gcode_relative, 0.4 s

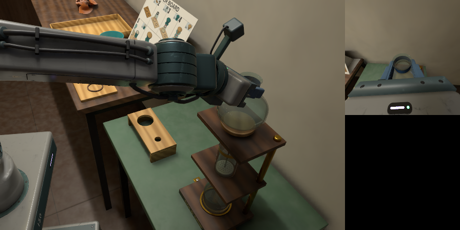R 663 -40 1181, 79 39 -48, 45 -89 2, 44. Base. Camera 421 -467 1507, 15 73 -67, 99 -16 5

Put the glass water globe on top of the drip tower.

G91 G1 X0.4 Y-0.8 Z-8.0 A0.0 B0.0 C0.0 S34.3
